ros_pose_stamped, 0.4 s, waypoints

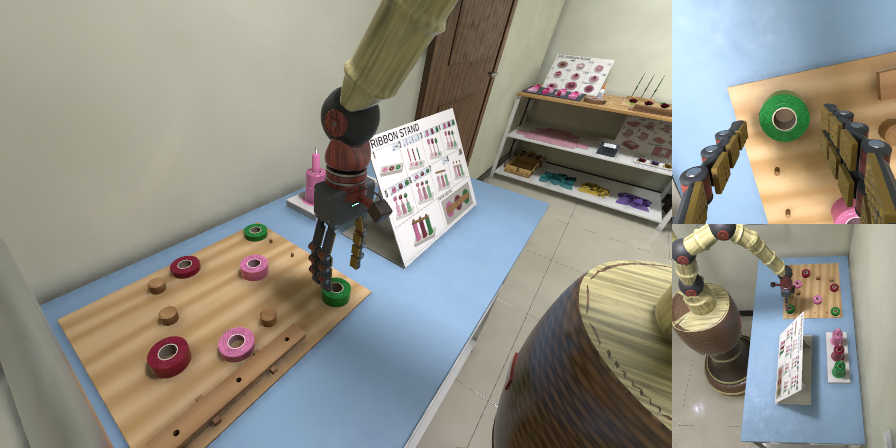R 519 29 863, 0 0 -100, 27 96 0, 70. Base. Camera 288 416 1262, 44 -70 -55, -83 -56 5
pose: {position: {x: 0.5189, y: 0.0292, z: 0.8633}, orientation: {x: -0.134, y: -0.991, z: -0.001, w: 0.002}}
gripper: {position: 0.0701}
base: {forward: 0.0000, left: 0.0000, turn_left: 0.000}

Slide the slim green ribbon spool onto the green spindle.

pose: {position: {x: 0.5225, y: 0.0284, z: 0.8194}, orientation: {x: -0.134, y: -0.991, z: -0.001, w: 0.003}}
base: {forward: -0.0001, left: -0.0001, turn_left: 0.000}
